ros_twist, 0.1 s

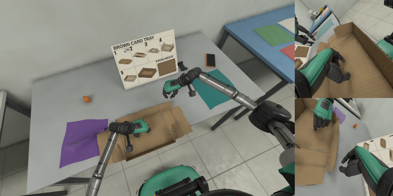R 570 -135 892, 0 0 -100, 37 93 0, 3, tips 15 34 125, 16 59 125, 6 44 75, -10 40 66, -21 39 60. L 436 83 817, 0 0 -100, -6 100 0, 27, tips 15 -17 124, 15 -75 125, 6 -44 70, -10 -41 62, -21 -40 56. Base. Camera 201 111 1601, 49 -15 -86, -34 -94 -4

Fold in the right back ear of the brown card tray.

right_twist: {linear: {x: 0.003, y: -0.003, z: -0.058}, angular: {x: 0.00, y: -0.01, z: 0.11}}
right_gripper: {position: 0.003}
right_thumb: {thumb_x: 0.000, thumb_y: 0.000, thumb_z: 0.000}
right_index: {index_x: 0.000, index_y: 0.000, index_z: 0.000}
right_middle: {middle_x: 0.000, middle_y: 0.000, middle_z: 0.000}
right_ring: {ring_x: 0.000, ring_y: 0.000, ring_z: 0.000}
right_little: {little_x: 0.000, little_y: 0.000, little_z: 0.000}
left_twist: {linear: {x: 0.000, y: 0.000, z: 0.000}, angular: {x: 0.00, y: 0.00, z: 0.00}}
left_gripper: {position: 0.027}
left_thumb: {thumb_x: 0.000, thumb_y: 0.000, thumb_z: 0.000}
left_index: {index_x: 0.000, index_y: -0.011, index_z: 0.004}
left_middle: {middle_x: 0.001, middle_y: 0.001, middle_z: 0.017}
left_ring: {ring_x: 0.000, ring_y: 0.000, ring_z: 0.000}
left_little: {little_x: -0.003, little_y: 0.003, little_z: 0.015}
cmd_vel: {linear: {x: 0.000, y: 0.000}, angular: {z: 0.00}}
